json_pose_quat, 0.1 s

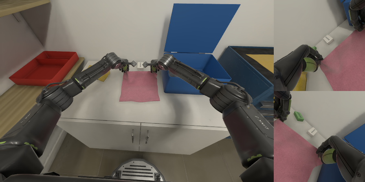R 692 -79 116, 18 4 -98, 97 18 18, 0, tips 13 51 120, 19 54 125, 3 56 125, -12 50 122, -27 53 109. L 688 110 117, 17 -4 -98, -98 13 -18, 0, tips 14 -55 118, 24 -57 126, 4 -50 123, -13 -49 122, -28 -51 110. Base. Head 3 49. Camera 103 4 582, 66 3 -75, 5 -100 0
{"right": {"position": [0.692, -0.079, 0.116], "rotation": [0.054, 0.636, 0.766, 0.074], "gripper": 0.000, "thumb": [0.013, 0.051, 0.120], "index": [0.019, 0.054, 0.125], "middle": [0.003, 0.056, 0.125], "ring": [-0.012, 0.050, 0.122], "little": [-0.027, 0.053, 0.109]}, "left": {"position": [0.688, 0.110, 0.117], "rotation": [0.052, -0.657, 0.749, -0.073], "gripper": 0.000, "thumb": [0.014, -0.055, 0.118], "index": [0.024, -0.057, 0.126], "middle": [0.004, -0.050, 0.123], "ring": [-0.013, -0.049, 0.122], "little": [-0.028, -0.051, 0.110]}, "base": [0.000, 0.000, 0.000], "head": [0.049, 0.850]}

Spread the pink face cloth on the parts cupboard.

{"right": {"position": [0.664, -0.079, 0.122], "rotation": [0.076, 0.630, 0.767, 0.094], "thumb": [0.019, 0.071, 0.108], "index": [0.020, 0.038, 0.117], "middle": [0.004, 0.047, 0.121]}, "left": {"position": [0.659, 0.110, 0.124], "rotation": [0.079, -0.657, 0.744, -0.095], "thumb": [0.019, -0.071, 0.108], "index": [0.020, -0.037, 0.117], "middle": [0.004, -0.046, 0.121], "little": [-0.027, -0.052, 0.110]}, "head": [0.048, 0.850]}
